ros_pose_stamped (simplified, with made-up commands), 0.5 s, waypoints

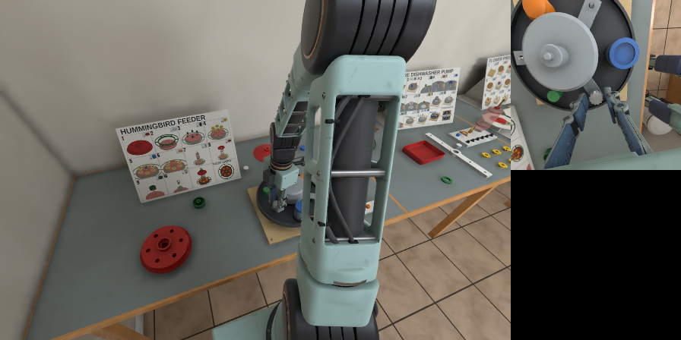R 406 -99 116, -1 1 -100, -97 -24 0, 34. Base. Camera -3 110 728, 67 -22 -71, -31 -95 0
pose: {position: {x: 0.4057, y: -0.0989, z: 0.1163}, orientation: {x: -0.788, y: 0.616, z: 0.004, w: 0.001}}
gripper: {position: 0.0339}
base: {forward: 0.0000, left: 0.0000, turn_left: 0.000}

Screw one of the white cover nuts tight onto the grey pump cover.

pose: {position: {x: 0.4056, y: -0.0992, z: 0.1164}, orientation: {x: -0.787, y: 0.617, z: 0.004, w: 0.001}}
gripper: {position: 0.0000}
base: {forward: 0.0000, left: -0.0001, turn_left: 0.000}
